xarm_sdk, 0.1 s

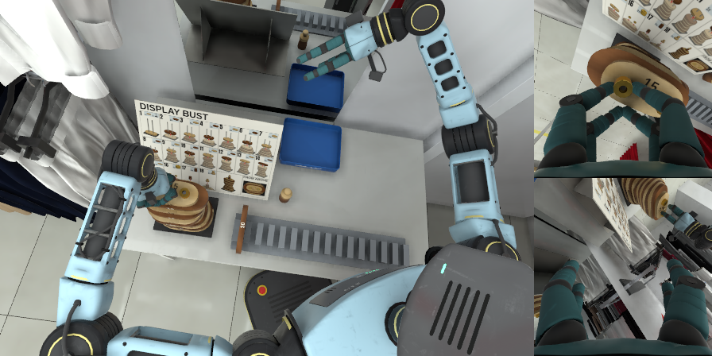R 585 -84 475, 23 74 -64, -52 65 56, 112, tips 19 -66 131, 19 66 131, -19 66 131, -19 -66 131. L 469 339 269, 0 0 -100, -1 -100 0, 18, tips 19 17 130, 19 -17 131, -19 -6 127, -19 5 127. Base. Camera 203 226 1006, 28 -20 -94, -35 -93 9
right.set_servo_cartesian([584.7, -84.2, 475.2, 138.7, 32.2, -166.3])
right.set_gripper_position(850)
right.move_thumb(18.6, -65.9, 131.1)
right.move_index(18.6, 65.8, 131.2)
right.move_middle(-18.6, 65.9, 131.1)
right.move_ring(-18.6, -65.9, 131.1)
left.set_servo_cartesian([469.5, 339.4, 269.3, -179.8, -0.1, -0.3])
left.set_gripper_position(133)
left.move_thumb(19.1, 16.7, 130.3)
left.move_index(18.6, -17.0, 130.6)
left.move_middle(-18.6, -5.7, 126.9)
left.move_ring(-18.6, 5.1, 127.1)
base.move(0.0, 0.0, 0.0)

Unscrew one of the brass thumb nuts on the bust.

right.set_servo_cartesian([585.0, -84.1, 474.9, 138.7, 32.2, -166.4])
right.move_thumb(18.6, -65.8, 131.2)
right.move_index(18.6, 65.7, 131.2)
right.move_middle(-18.6, 65.7, 131.2)
right.move_ring(-18.6, -65.7, 131.2)
left.set_servo_cartesian([469.9, 334.6, 269.6, -179.8, 0.0, 14.3])
left.set_gripper_position(20)
left.move_thumb(19.1, 0.5, 123.3)
left.move_index(18.6, 10.3, 117.2)
left.move_middle(-18.6, 9.3, 118.9)
left.move_ring(-18.6, -9.9, 118.1)
base.move(0.1, -0.1, 0.0)
